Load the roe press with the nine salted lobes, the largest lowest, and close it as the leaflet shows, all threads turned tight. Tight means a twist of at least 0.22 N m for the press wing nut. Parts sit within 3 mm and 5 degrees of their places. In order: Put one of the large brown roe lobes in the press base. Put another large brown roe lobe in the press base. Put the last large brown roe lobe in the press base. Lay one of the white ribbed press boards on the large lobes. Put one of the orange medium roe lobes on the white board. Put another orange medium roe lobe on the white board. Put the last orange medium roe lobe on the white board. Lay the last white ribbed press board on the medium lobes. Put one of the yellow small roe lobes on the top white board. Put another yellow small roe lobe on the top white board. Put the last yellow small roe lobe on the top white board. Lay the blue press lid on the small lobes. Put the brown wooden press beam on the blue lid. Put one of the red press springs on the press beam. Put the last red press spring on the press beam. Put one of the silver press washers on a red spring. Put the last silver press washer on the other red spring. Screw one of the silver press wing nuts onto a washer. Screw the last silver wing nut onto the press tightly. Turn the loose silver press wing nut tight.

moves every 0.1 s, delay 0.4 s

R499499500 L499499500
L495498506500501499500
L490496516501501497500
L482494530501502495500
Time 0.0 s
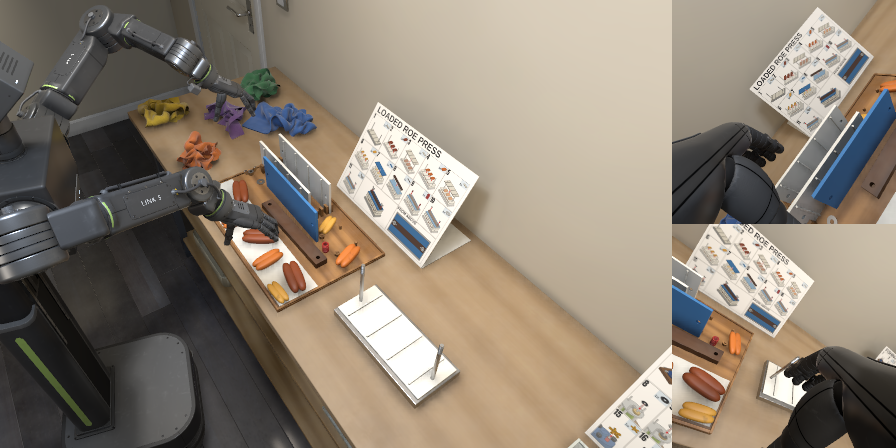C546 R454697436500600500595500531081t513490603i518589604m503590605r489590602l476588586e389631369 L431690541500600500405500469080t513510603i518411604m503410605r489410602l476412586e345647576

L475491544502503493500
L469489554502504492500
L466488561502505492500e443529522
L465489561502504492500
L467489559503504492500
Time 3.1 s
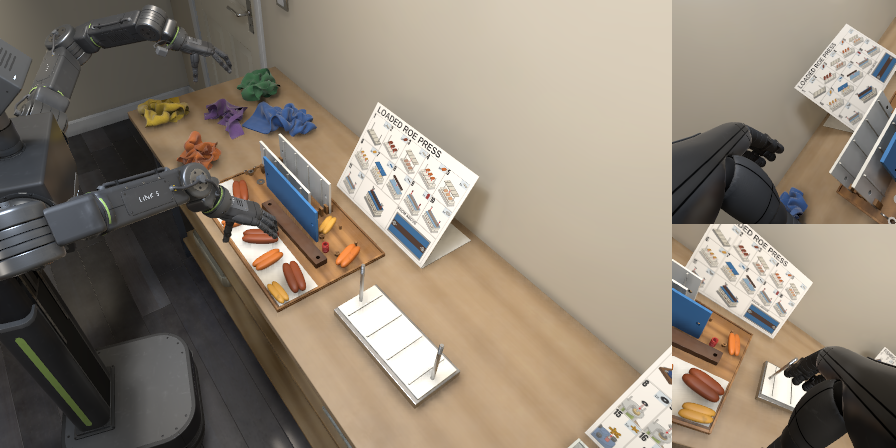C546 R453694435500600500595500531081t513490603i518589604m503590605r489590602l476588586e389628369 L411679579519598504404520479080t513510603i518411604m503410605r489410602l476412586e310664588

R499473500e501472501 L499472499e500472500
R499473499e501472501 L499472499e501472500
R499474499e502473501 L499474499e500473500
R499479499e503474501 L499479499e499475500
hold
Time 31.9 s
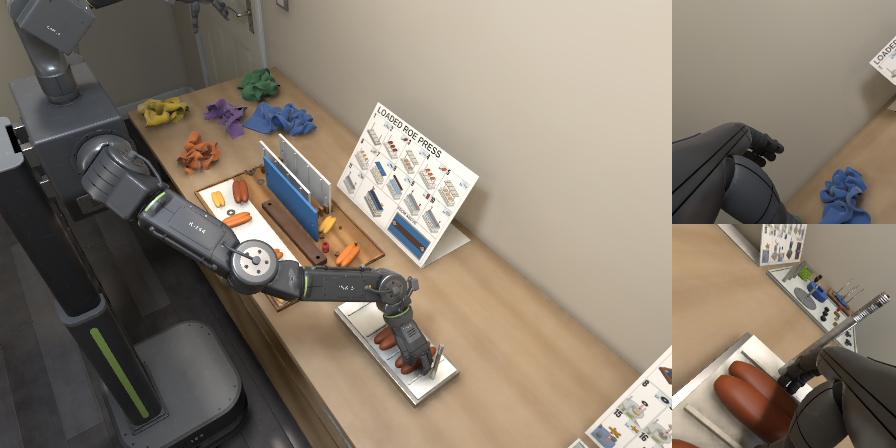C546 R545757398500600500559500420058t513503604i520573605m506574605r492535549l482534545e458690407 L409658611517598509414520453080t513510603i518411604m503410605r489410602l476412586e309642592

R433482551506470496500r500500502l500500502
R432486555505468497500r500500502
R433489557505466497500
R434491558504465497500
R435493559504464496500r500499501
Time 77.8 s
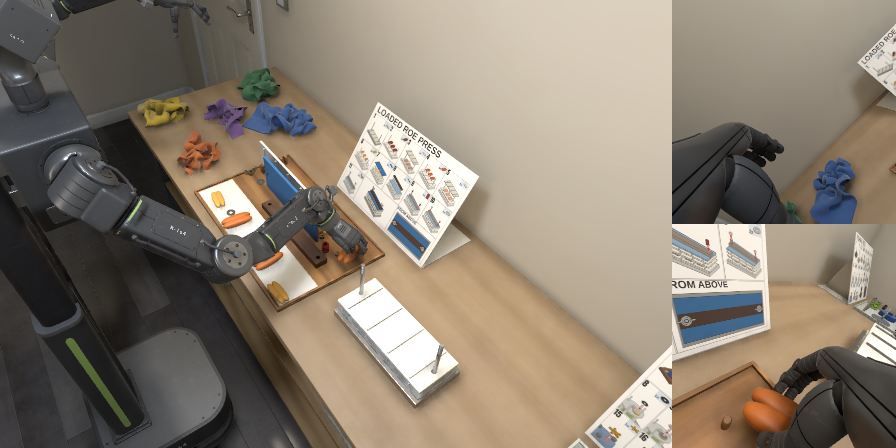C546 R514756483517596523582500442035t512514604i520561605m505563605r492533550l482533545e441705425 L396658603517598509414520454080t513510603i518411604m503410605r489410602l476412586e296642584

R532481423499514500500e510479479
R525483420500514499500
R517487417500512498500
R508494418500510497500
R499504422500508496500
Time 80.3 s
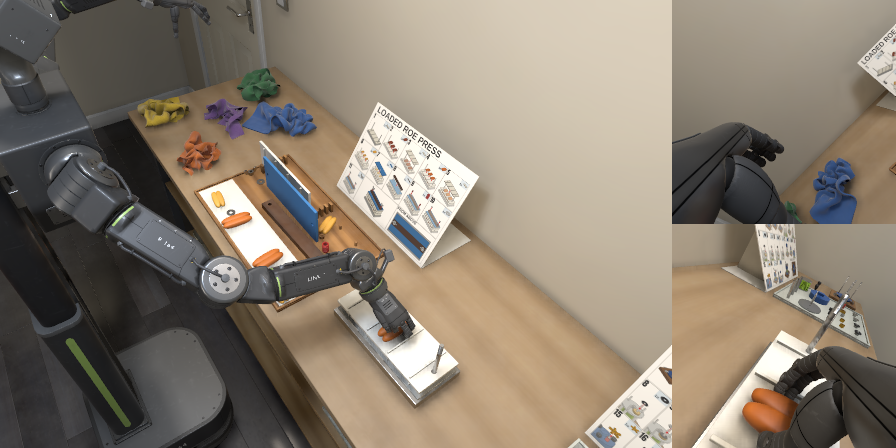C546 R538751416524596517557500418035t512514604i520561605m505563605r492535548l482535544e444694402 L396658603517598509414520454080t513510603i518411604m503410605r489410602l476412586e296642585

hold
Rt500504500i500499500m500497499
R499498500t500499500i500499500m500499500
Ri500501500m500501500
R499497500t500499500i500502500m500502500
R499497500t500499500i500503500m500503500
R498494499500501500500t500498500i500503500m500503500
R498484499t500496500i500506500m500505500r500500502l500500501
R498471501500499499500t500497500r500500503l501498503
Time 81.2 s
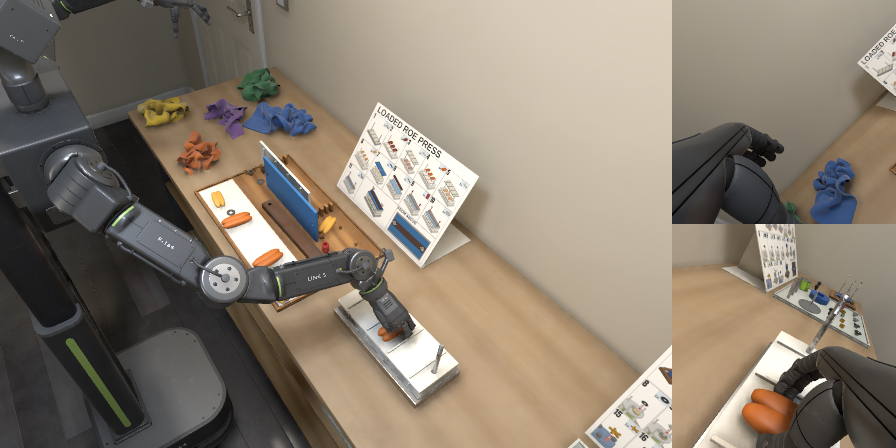C546 R538751416524596517557500418038t512512604i520562605m506564606r492535548l482535544e444694402 L396658603517598509414520454080t513510603i518411604m503410605r489410602l476412586e296642585

R498455510500491496500i500504500r500499503e499485479
R497444521501483493500r500500502l500499502
R493444537500474488500r500500502l500500501
R487452549499469484500l500500501
R482465555497466481500r500500502l500500501
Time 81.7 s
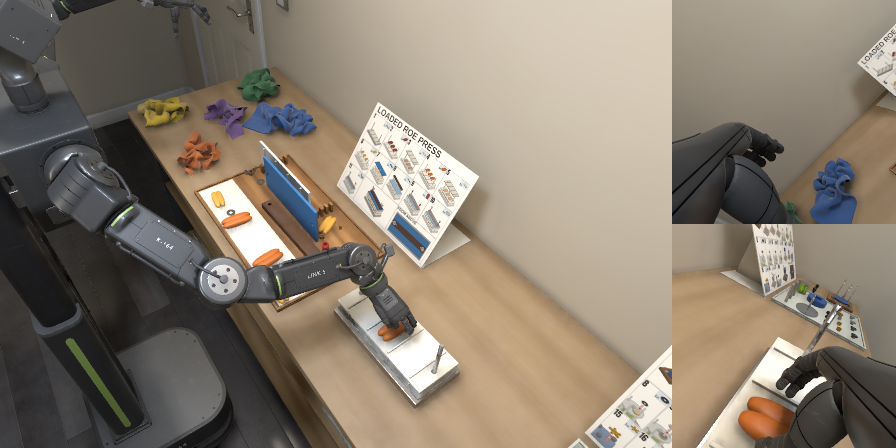C546 R538745417525595517557500418048t512509604i520569605m506569606r492535551l482534546e444693400 L396658603517598509414520454080t513510603i518411604m503410605r489410602l476412586e296642585

R478475556496464481500l500500501
R475484553494463483500r500500502l500500501
R472489549492462485500l500500501
R470494544490462488500r500499501l500500501e495490485
R469498540488462489500e497487487
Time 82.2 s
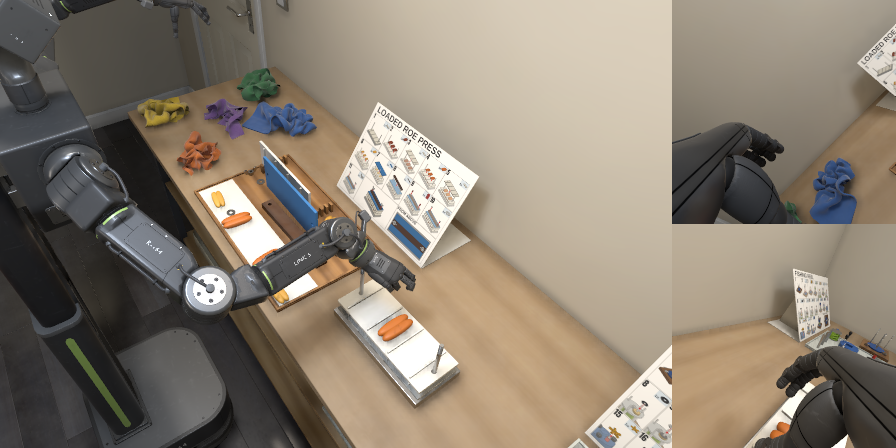C546 R535726433534590525581485444049t512508604i520570605m506570606r492534554l482533548e441688389 L396658603517598509414520454080t513510603i518411604m503410605r489410602l476412586e296642585

R468501537487462491500l501500501
R467503534486461493500
R466505532485461495500
R466506529484461497500
R465507527484462498500
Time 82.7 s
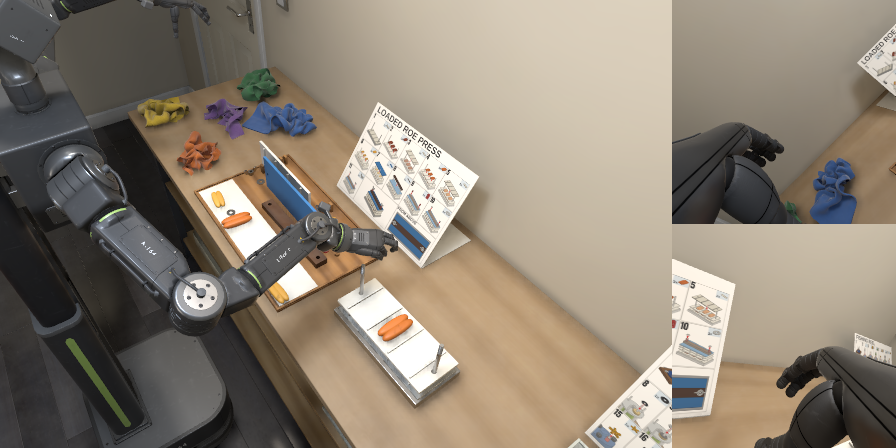C546 R525723451536588532593464493049t512508604i520570605m506570606r492534555l482533549e438685382 L396658603517598509414520454080t513510603i518411604m503410605r489410602l476412586e296642585

R464508525485462499500
R463509523485462501500
R462511521485462502500
R461512519485462504500
R460513519486461505500
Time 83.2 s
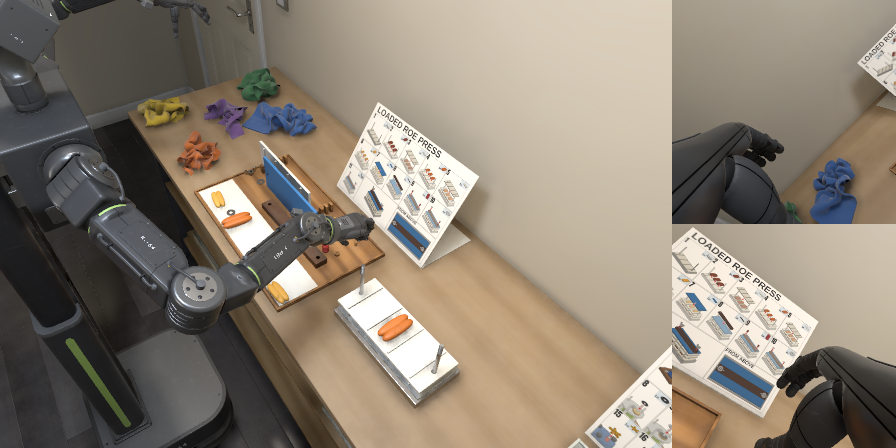C546 R511725464526592528580463547049t512508604i520570605m506570606r492534555l483533550e438679380 L396658603517598509414520454080t513510603i518411604m503410605r489410602l476412586e296642585

R458514518487461506500
R457516517488460507500
R455518515488460508500
R453520513489461510500
R452522512490461511500
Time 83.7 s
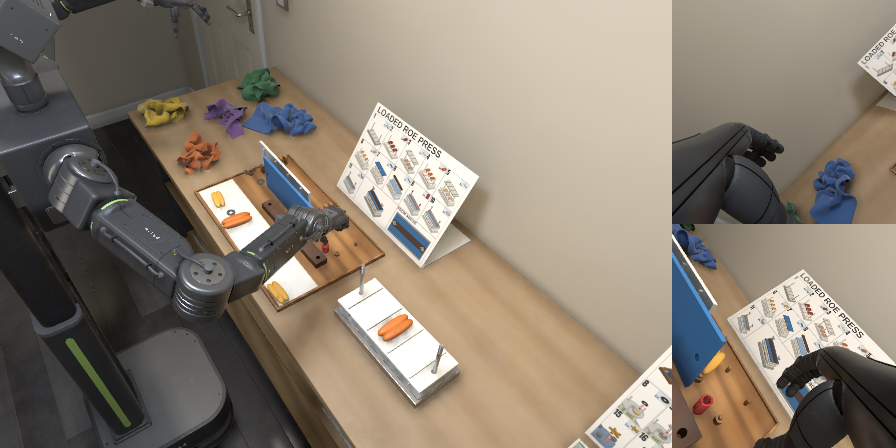C546 R496731472510598517546480586049t512508604i520570605m506570606r492534555l483533550e442673382 L396658603517598509414520454080t513510603i518411604m503410605r489410602l476412586e296642585

R450524511491461512500
R449527509492461513500
R448530507493461513500
R449534504494462513500
R452537502495464512500
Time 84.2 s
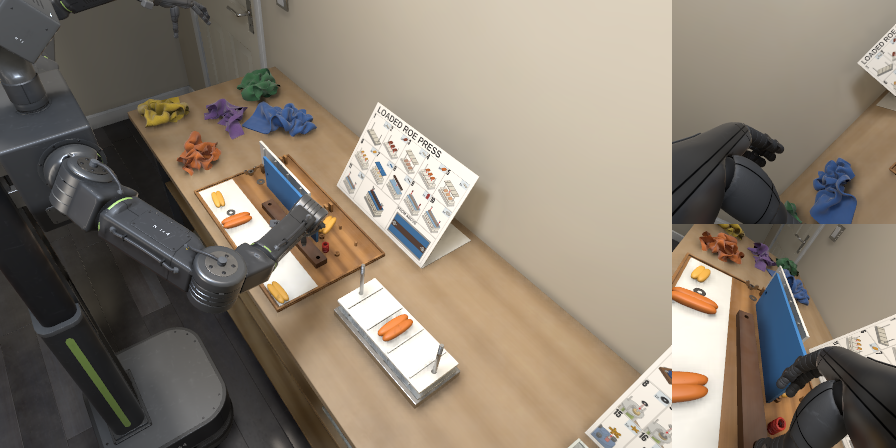C546 R477739477493600502497498600049t512508604i520570605m506570606r492534555l483533550e446677390 L396658603517598509414520454080t513510603i518411604m503410605r489410602l476412586e296642585

R462535500496470509500
R474531499498477506500
R486520499
R493511499
hold
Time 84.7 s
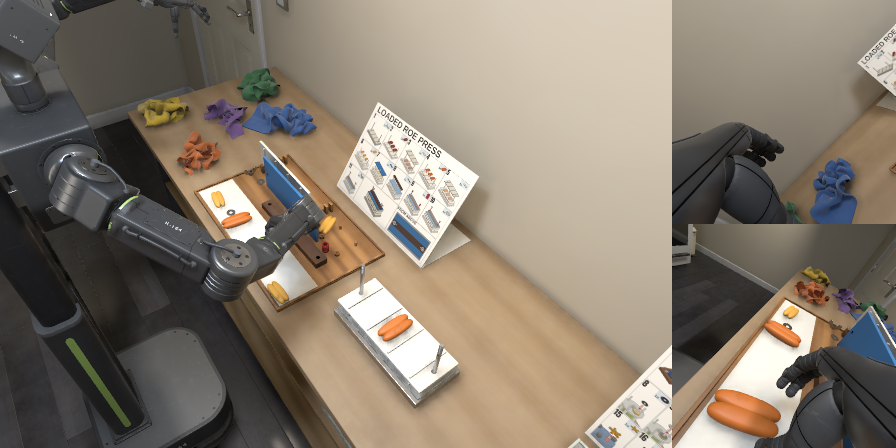C546 R458752478479597486447501585049t512508604i520570605m506570606r492534555l483533550e448686403 L396658603517598509414520454080t513510603i518411604m503410605r489410602l476412586e296642585

R499501499500499500500
hold
hold
hold
R499506499t500497500i500503500m500503500
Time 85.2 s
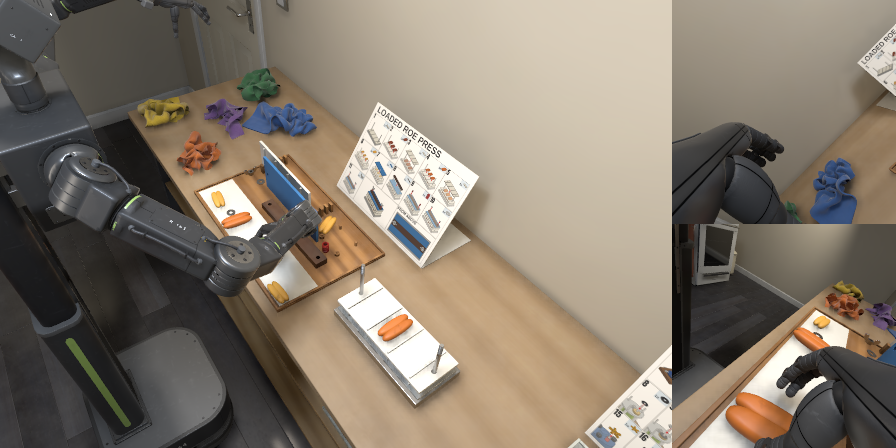C546 R453758478478596481435500576049t512508604i520570605m506570606r492534555l483533550e448691409 L396658603517598509414520454080t513510603i518411604m503410605r489410602l476412586e296642584

R499512498e501503506
R499517498
R499516498
R499511499
R499506499
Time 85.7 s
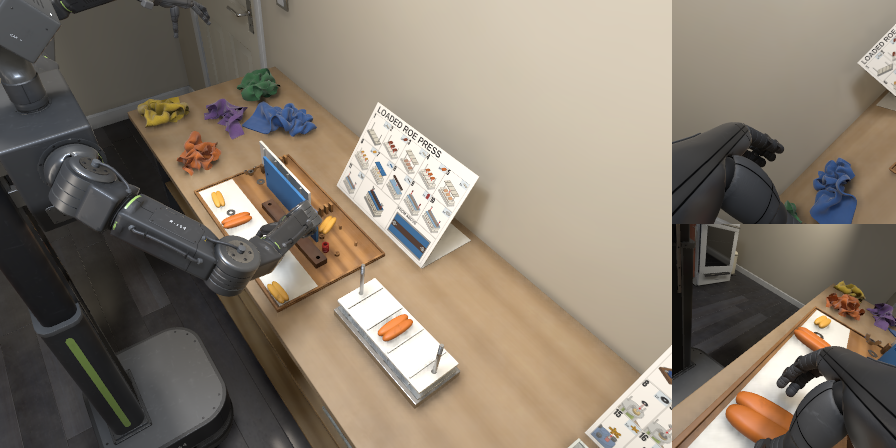C546 R453759478478596481434500575052t512507604i520572605m506571606r492534555l483533550e448691409 L396658603517598509414520454080t513510603i518411604m503410605r489410602l476412586e296642585

hold
hold
hold
Rt500504500i500496500m500497500
Rt500509500i500491500m500491500
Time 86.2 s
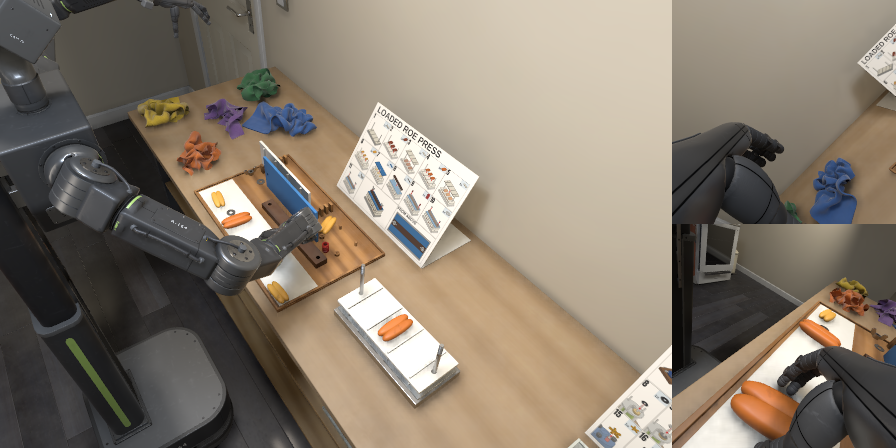C546 R452764478478596481434500575054t512506604i520573605m506573605r492534555l483533550e447693411 L396658603517598509414520454080t513510603i518411604m503410605r489410602l476412586e296642585

Rt500505500i500494500m500493500
Rt501506500m500498499r500500499l500500499
Rt500501500i500498500m500498500r499500500l500499500
Rt500504500i500495500m500495500
Rt500504500l500500501
Rt500502500i499500500m500499500
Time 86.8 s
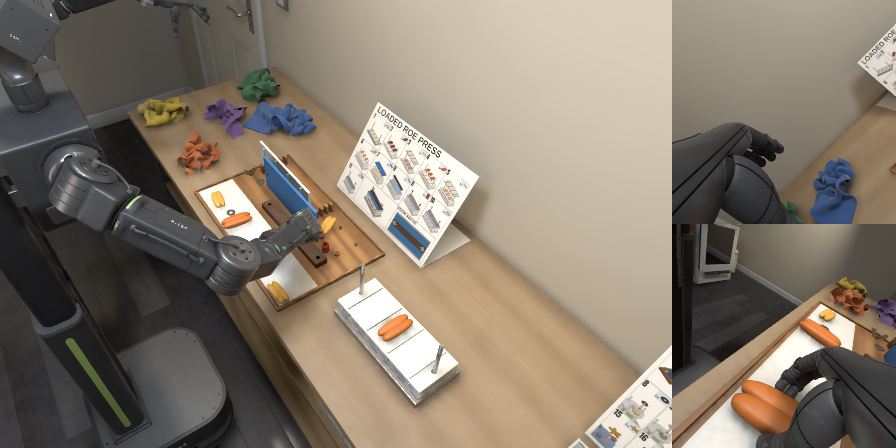C546 R452764478478596481434500575040t513513604i520566605m506566605r492533555l482533549e447693411 L396658603517598509414520454080t513510603i518411604m503410605r489410602l476412586e296642585

Rt501507499i499499500m500499499r500501499l500501499
Rt501509499i499498500m500498499r501500497l500500498
Ri500496500m500496499l501500498
R499498499i500495499r500500498l501500498
R500495499m499495499r500500498l501500498
R501484498500503500500r500500498l500500498
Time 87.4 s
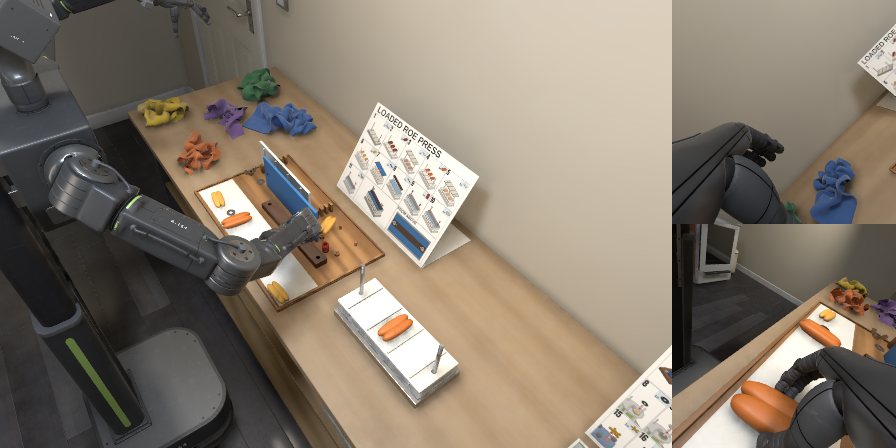C546 R452764478478596481434500575038t513514604i520564605m506564605r491534555l482533549e447693411 L396658603517598509414520454080t513510603i518411604m503410605r489410602l476412586e296642585

R505471496500508500500t500508499r500500498l500500498
R517457487499518500500
R531447477499528500500
R543443468499535500500r500501498l500501499
R550445463499539501500
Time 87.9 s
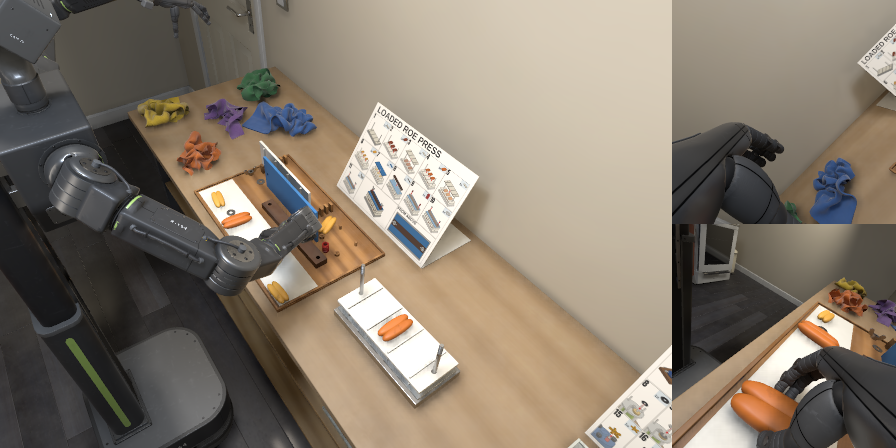C546 R453762478478596481435500576036t513514605i520563605m505563605r492533551l482533546e448693411 L396658603517598509414520454080t513510603i518411604m503410605r489410602l476412586e296642585

R552450462499541501500e492465458
R551455463499542500500
R548460465498542500500r499501499l500501499
R545464467499541499500
R542468468499541499500
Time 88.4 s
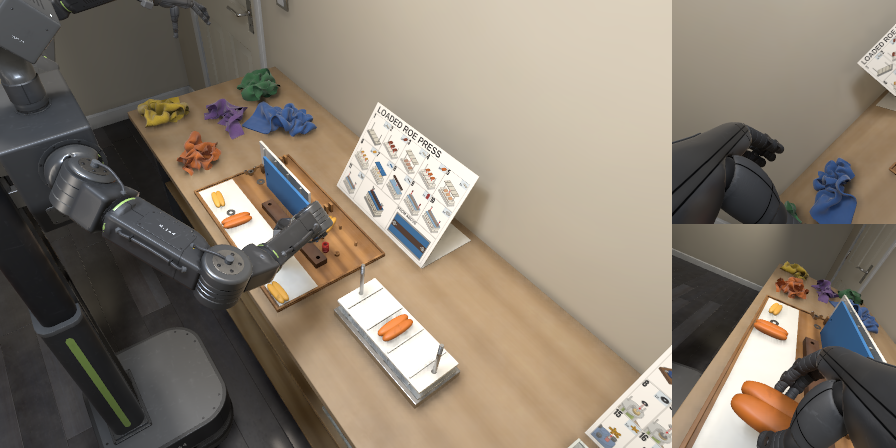C546 R466742469472596490471501596036t512514605i520563605m505563605r492534549l482534545e447682395 L396658603518598509414520454080t513510603i518411604m503410605r489410602l476412586e296642585

R540472470499541498500
R538475471499542498500
R536477473499542498500
R533480474500541498500
R531482476500541498500
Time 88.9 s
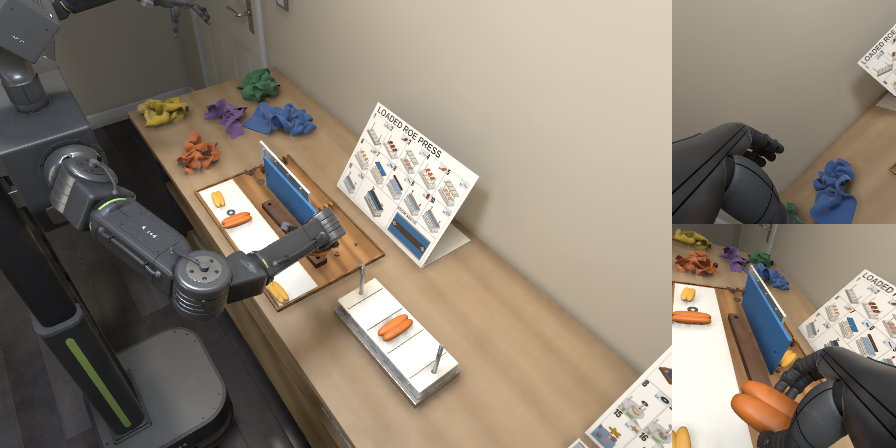C546 R485727456471596505528503596036t512514605i520563605m505563605r491535548l482535544e442670381 L396658603517598509414520454080t513510603i518411604m503410605r489410602l476412586e296642585

R529485477500541498500
R528487478500542498500
R527489479500542498500
R526492480500542497500
R525495481500541497500
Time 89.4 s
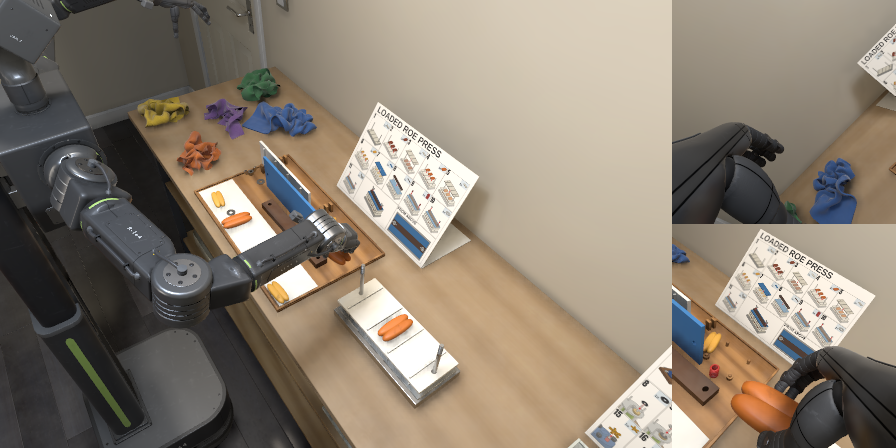C546 R500719446480596518575503566036t512514605i520563605m505563605r491535548l482535544e437664374 L396658603517598509414520454080t513510603i518411604m503410605r489410602l476412586e296642585

R524498482500541497500
R523502483500542498500
R521506484500542498500
R520513485500542498500
R518520486500542498500e516514521
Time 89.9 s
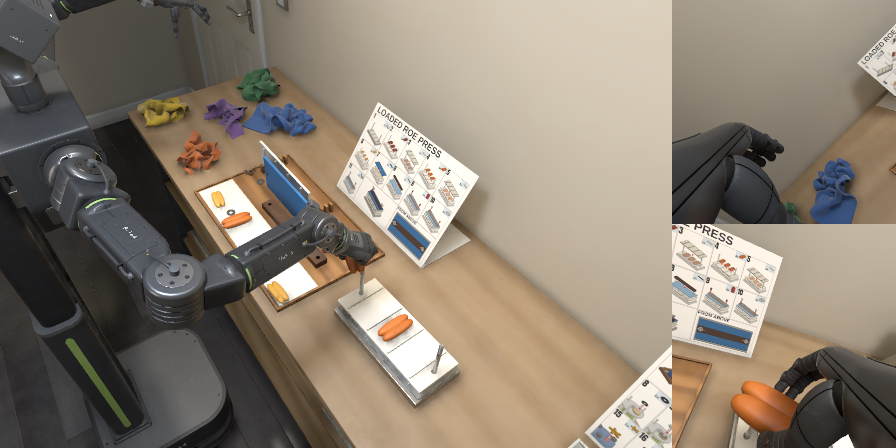C546 R511715438495596526599502514036t512514605i520563605m505563605r491535548l482535544e436662372 L396658603517598509414520454080t513510603i518411604m503410605r489410602l476412586e296642585

R515532488501542498500
R513545490501541498500t499508499m501496499
R508559494500538499500
R505568496500534499500
R501563499499525500500
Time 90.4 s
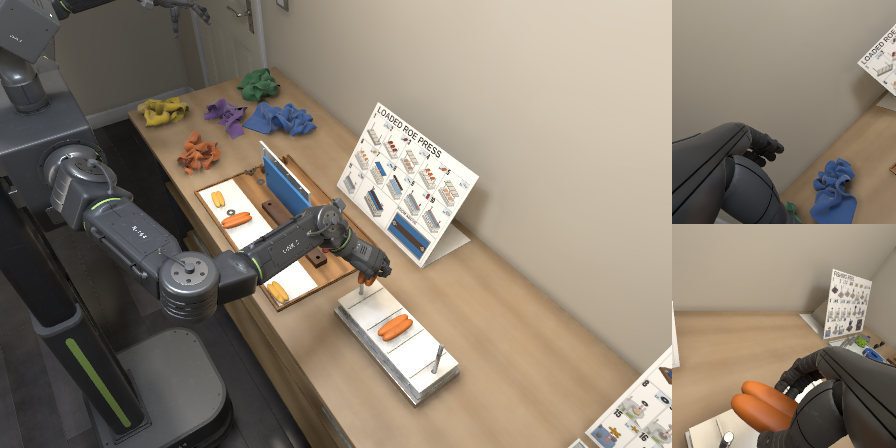C546 R521720432511596526591501458036t512514605i520563605m505563605r491535548l482535544e439665376 L396658603517598509414520454080t513510603i518411604m503410605r489410602l476412586e296642585

R499552499499516499500
R497532500499508500500
hold
hold
Rt502508499i500497500m499496499
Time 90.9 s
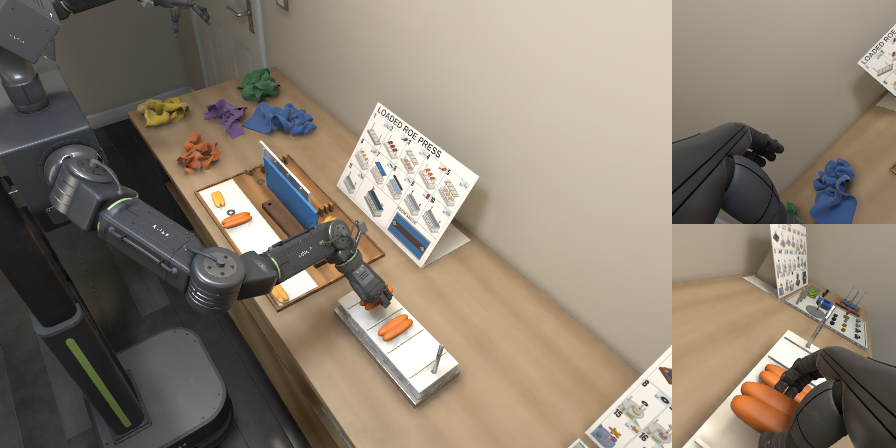C546 R525742429523595519563501422036t511514604i520563605m506563605r491535548l482535544e446677389 L396658603517598509414520454080t513510603i518411604m503410605r489410602l476412586e296642585

R499501500
hold
hold
R500504501500501500500
R500509501
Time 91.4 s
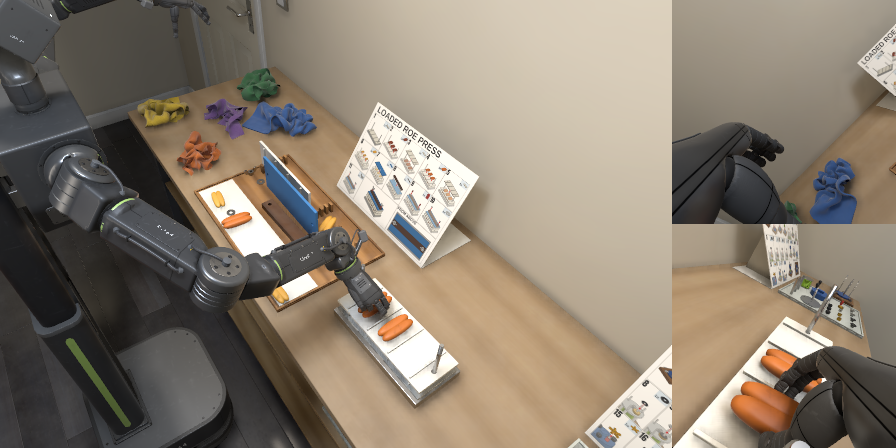C546 R524748429524596518559500419036t512514605i520563605m505563605r491535548l482535544e446681393 L396658603518598509414520454080t513510603i518411604m503410605r489410602l476412586e296642585

R500509501
hold
hold
R499500500
hold
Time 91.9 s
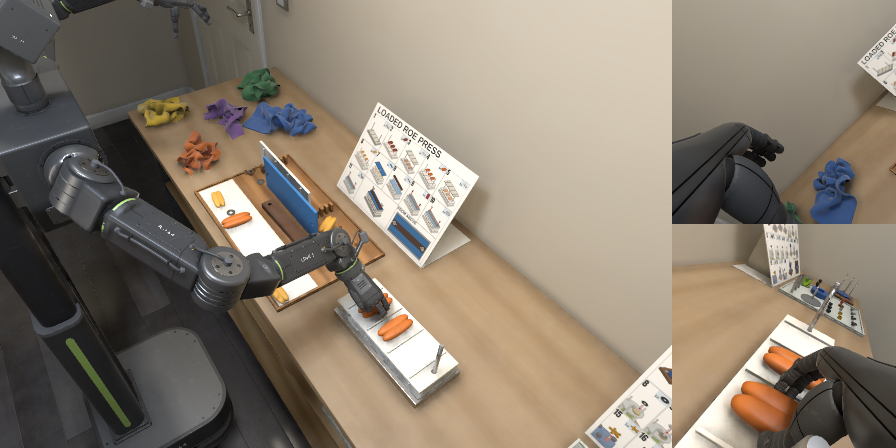C546 R525750430524596517558500419036t512514605i520563605m505563605r491535548l482535544e446682394 L396658603517598509414520454080t513510603i518411604m503410605r489410602l476412586e296642585

hold
R499499500t500504500i500498500m500498500
R500498500t500499500i500499500m500499500
Ri500501500m500501500
R500498500t500499500i500502500m500502500
R499497500t500498500i500503500m500503500
R499494499t500497500i500503500m500503500
R499484499t500496500i500505500m500504500r500499502l500500501
R499472499r501498503l501498503e502486493
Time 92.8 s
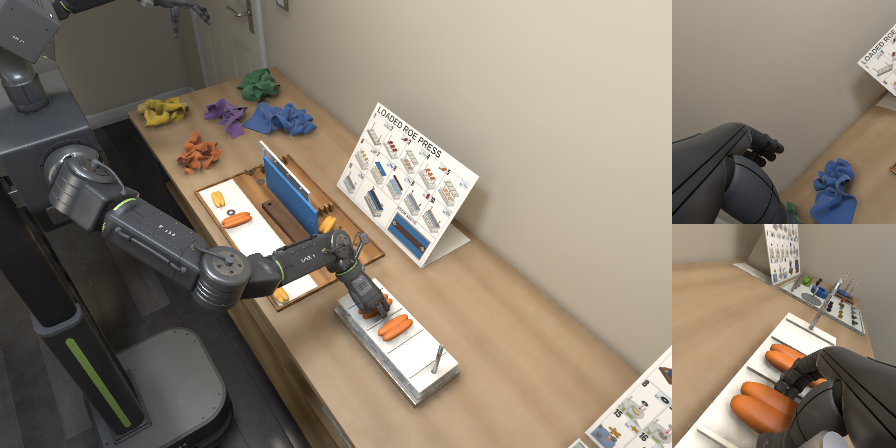C546 R525751430524596517558500419039t512513605i520564605m505564606r491535548l482535544e447683395 L396658603517598509414520454080t513510603i518411604m503410605r489410602l476412586e296642585

R499459499i500502500r500499505
R498449499500499500500l500499502
R497447501500495500500r500500502l500500501
R495448503501490500500r500500502l500500501
R491453507501485501500l500500501
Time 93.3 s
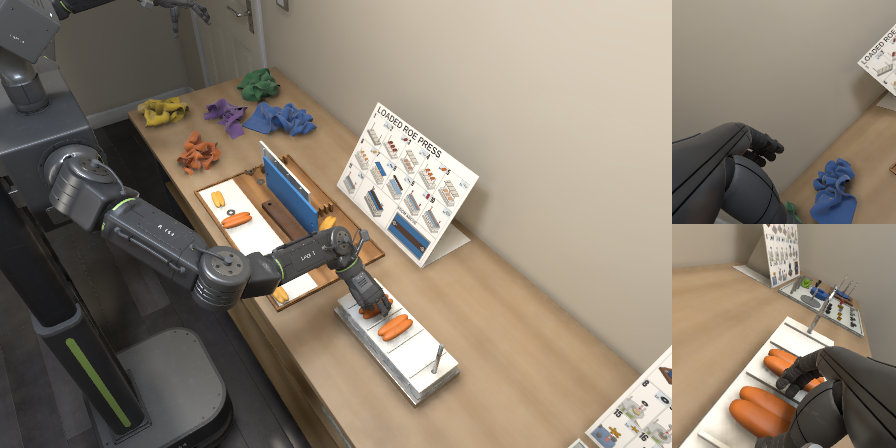C546 R525747430524596517558500419048t512509605i520570606m505569606r491534550l482534545e447681393 L396658603517598509414520454080t513510603i518411604m503410605r489410602l476412586e296642585

R487458511502481501500r500500502l500500501
R481466516502479501500l500500501
R478474519503477501500l500500501
R473481523503475501500l500500501
R469487528504472501500
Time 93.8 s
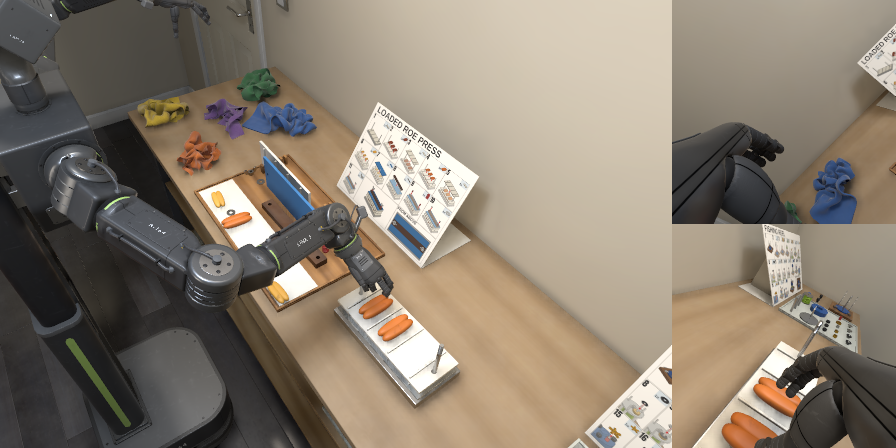C546 R524728431522596520565500424049t512508605i520570606m505570606r492533554l482533548e446672387 L396658603517598509414520454080t513510603i518411604m503410605r489410602l476412586e296642585

R464494533504468501500l501500501
R460499537504464501500
R458504539504462501500
R456507540504460501500
R456510540504460501500
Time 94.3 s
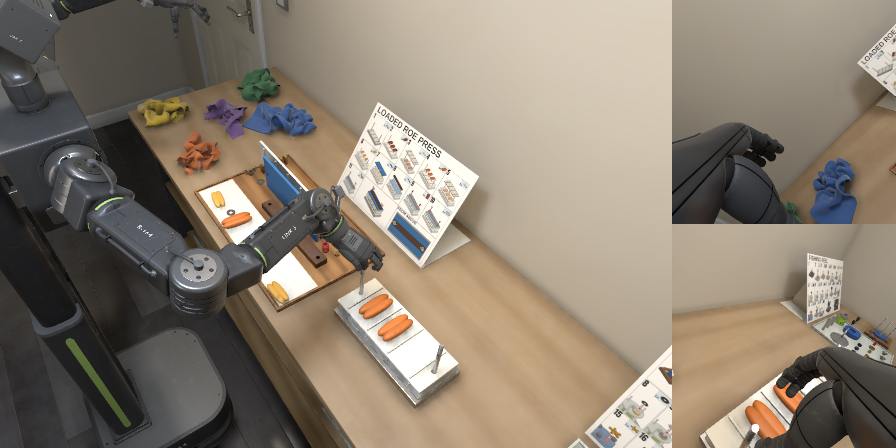C546 R515717439514595528585503448049t512508605i520570606m505570606r492533555l482533549e441667379 L396658603517598509414520454080t513510603i518411604m503410605r489410602l476412586e296642585

R456513540504459501500
R457515540504459501500e503503504
R457516540504459501500
R457517541504459500500
R457518541504459500500
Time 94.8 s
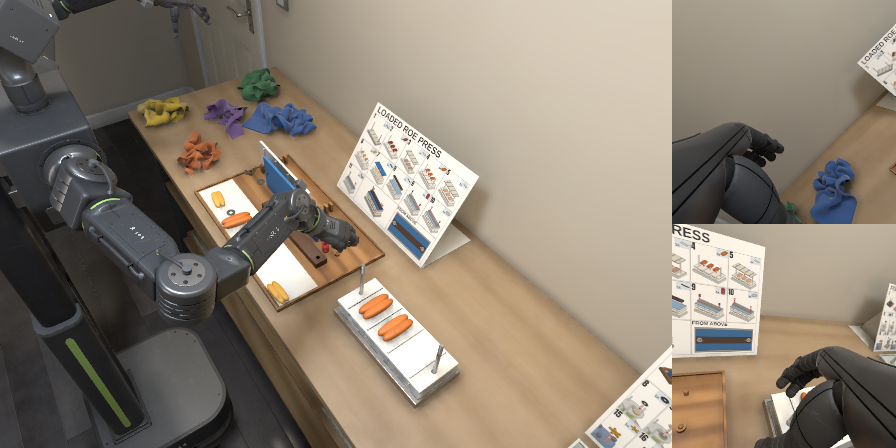C546 R498718454496594535600506496049t512508605i520570606m505570606r492533555l482533550e438665375 L396658603517598509414520454080t513510603i518411604m503410605r489410602l476412586e296642585

R457519542504459500500
R456520542503460500500
R455521543503460500500
R454522544503460500500
R453523545503459500500e518525544
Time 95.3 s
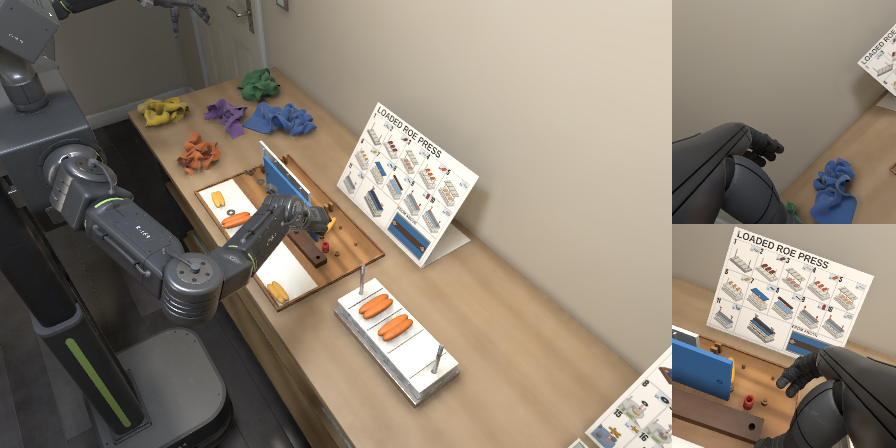C546 R481725470477592531586505550049t512508605i520570606m505570606r492533555l482533550e440668378 L396658603517598509414520454080t513510603i518411604m503410605r489410602l476412586e296642585

R452524546502459500500
R451525547502459500500
R449527547501460500500
R447529549501460501500
R446532549501460500500
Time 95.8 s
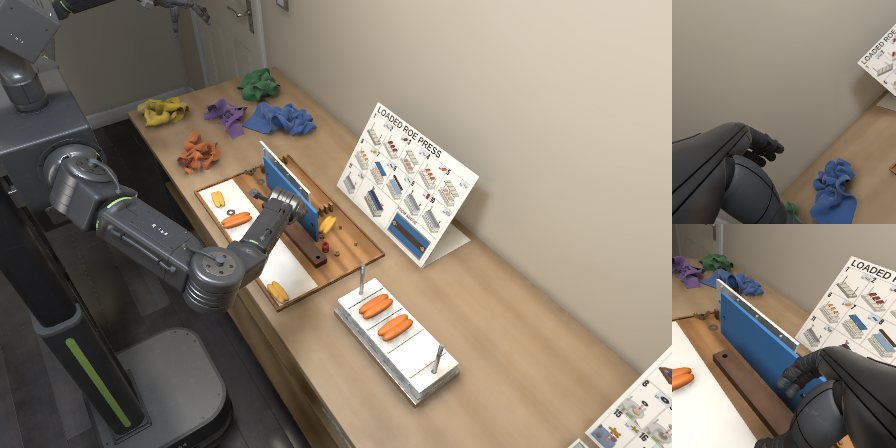C546 R463733487463591517547503588049t512508605i520570606m505570606r492533555l482533550e446677390 L396658603517598509414520454080t513510603i518411604m503410605r489410602l476412586e296642585

R447535548501460500500
R451536543501462500500
R463533532501469500500
R476528520501477500500e487514549
R487519509501486500500e492507529
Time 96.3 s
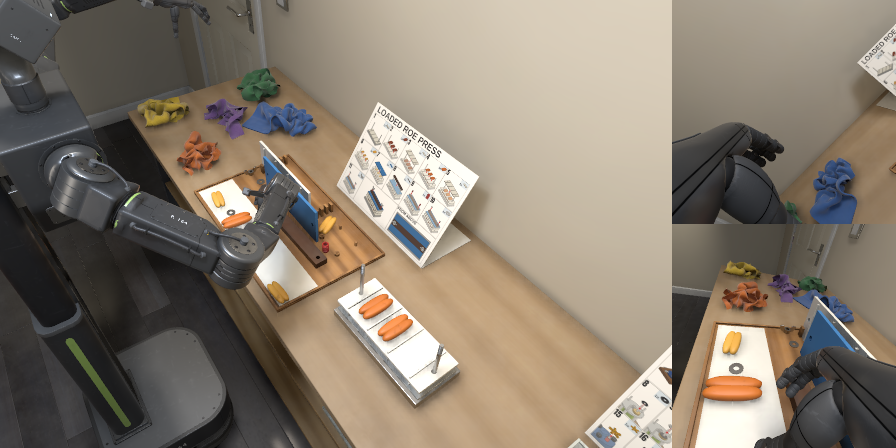C546 R443745506458591496493502600049t512508605i520570606m505570606r492533555l482533550e450689414 L396658603517598509414520454080t513510603i518411604m503410605r489410602l476412586e296642585

hold
hold
R500500499
hold
hold
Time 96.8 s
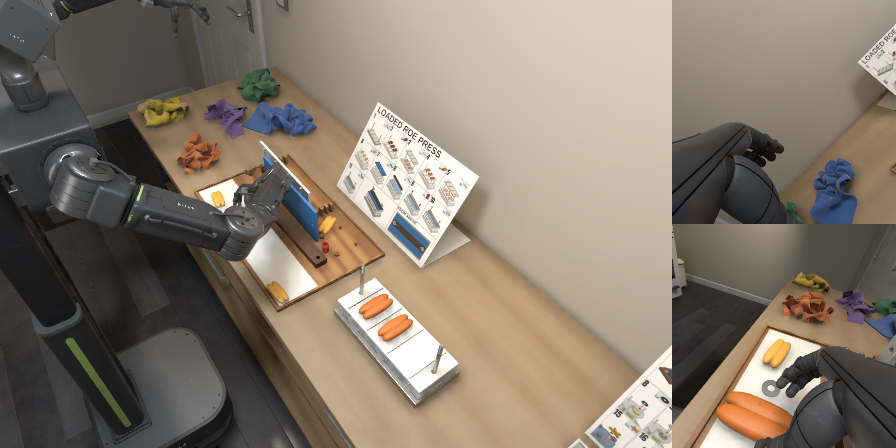C546 R429757518463591480454501589049t512508605i520570606m505570606r492533555l482533550e446697437 L396658604517598509414520454080t513510603i518411604m503410605r489410602l476412586e296642585

R500506499t501497500i500503500m500503500
R499512499
R499517499m500503500
R499516499t500499500
R500511499
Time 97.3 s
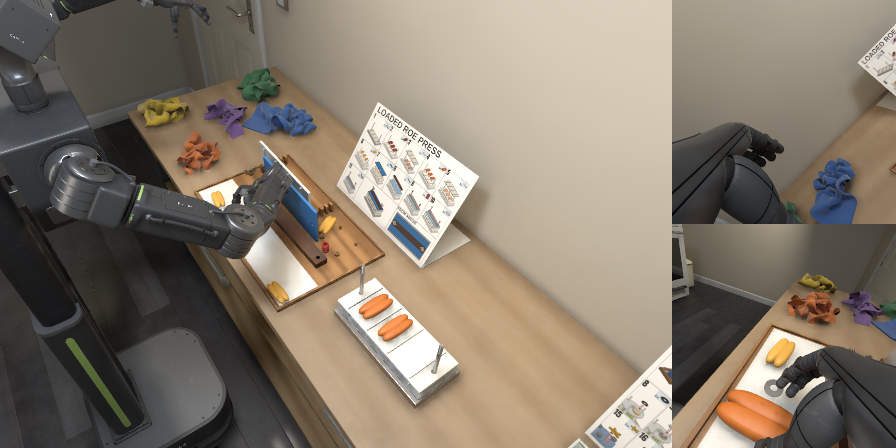C546 R429758518463591479452500588049t512508605i520570606m505570606r492533555l482533550e445697439 L396658603518598509414520454080t513510603i518411604m503410605r489410602l476412586e296642585

hold
hold
R499500498
hold
hold
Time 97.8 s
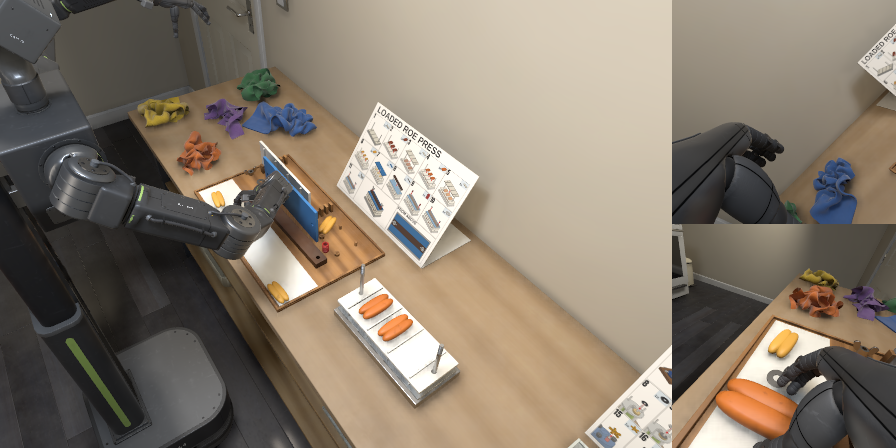C546 R429764519463591479452500588055t513505605i520573606m505573606r492533555l482533550e443700440 L396658603517598509414520454080t513510603i518411604m503410605r489410602l476412586e296642585

Rt500505500i500495500m500494500
Rt500510500i500489500m500489500
Rt500511500i500489500m500488500
Rt500509500i500495500m500494500
Rt500499500m500499500
Rt500504499i499497499m500498499r500500499
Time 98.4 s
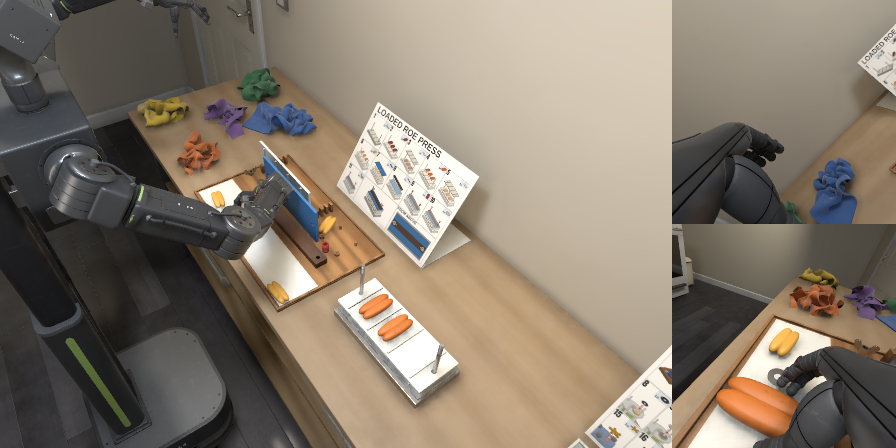C546 R429764518463591479452500588049t513508605i520570606m505570606r492533555l482533550e443700440 L396658603518598509414520454080t513510603i518411604m503410605r489410602l476412586e296642585

Rt500507498i499495499m500496498r500500497l500500498
hold
R500499499t501508499m500496499l500500498
R500497499r500500498l500500498
R501490498501502500500i500495499r500500498
R503479496501505500500r500500498l500500498
R512468487501512501500
